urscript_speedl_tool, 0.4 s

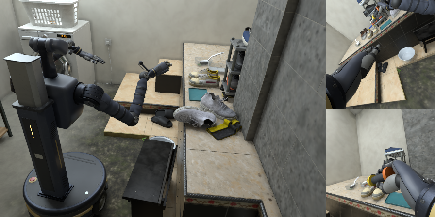R 63 672 1683, 44 31 85, 71 -70 -11, 11, tips 13 33 123, 26 63 126, 6 55 125, -10 43 56, -22 41 51. L -511 747 1756, 20 98 2, -98 20 -10, 30, tips 56 -104 74, 27 -144 97, 4 -153 102, -18 -145 97, -40 -123 85. Base. Camera 1564, 3 53 85, 100 -6 0

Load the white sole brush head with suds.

speedl(in_tool([0.000, 0.000, 0.000, 0.00, 0.00, 0.00]), a=5) # right
rq_move(255) # right
set_thumb([0.002, 0.000, 0.000]) # right
set_index([0.000, 0.000, 0.000]) # right
set_middle([0.000, 0.000, 0.000]) # right
set_ring([0.000, 0.000, 0.000]) # right
set_little([0.000, 0.000, 0.000]) # right
speedl(in_tool([0.000, 0.000, 0.000, 0.00, 0.00, 0.00]), a=5) # left
rq_move(176) # left
set_thumb([0.000, 0.000, 0.000]) # left
set_index([0.000, 0.000, 0.000]) # left
set_middle([0.000, 0.000, 0.000]) # left
set_ring([0.000, 0.000, 0.000]) # left
set_little([0.000, 0.000, 0.000]) # left
set_base([0.007, 0.000, -0.003])
